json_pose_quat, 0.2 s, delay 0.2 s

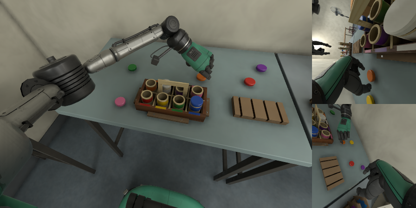R 519 -320 189, 10 -13 -99, 81 58 0, 30, tips 15 16 124, 15 78 126, 7 44 74, -10 40 66, -21 39 59. L 615 -39 35, 44 -37 -82, 65 76 0, 30, tips 15 -15 124, 15 -78 126, 6 -43 74, -9 -40 66, -22 -39 60. Base. Camera 159 20 428, 55 18 -81, 24 -97 -5
{"right": {"position": [0.519, -0.320, 0.189], "rotation": [0.075, 0.457, 0.886, -0.036], "gripper": 0.030, "thumb": [0.015, 0.016, 0.124], "index": [0.015, 0.078, 0.126], "middle": [0.007, 0.044, 0.074], "ring": [-0.010, 0.040, 0.066], "little": [-0.021, 0.039, 0.059]}, "left": {"position": [0.615, -0.039, 0.035], "rotation": [0.282, 0.328, 0.896, -0.103], "gripper": 0.030, "thumb": [0.015, -0.015, 0.124], "index": [0.015, -0.078, 0.126], "middle": [0.006, -0.043, 0.074], "ring": [-0.009, -0.040, 0.066], "little": [-0.022, -0.039, 0.060]}, "base": [0.000, 0.000, 0.000]}

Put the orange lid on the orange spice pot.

{"right": {"thumb": [0.015, 0.015, 0.124]}, "left": {"position": [0.614, -0.038, 0.017], "index": [0.015, -0.079, 0.126], "middle": [0.006, -0.044, 0.074], "little": [-0.021, -0.039, 0.060]}}
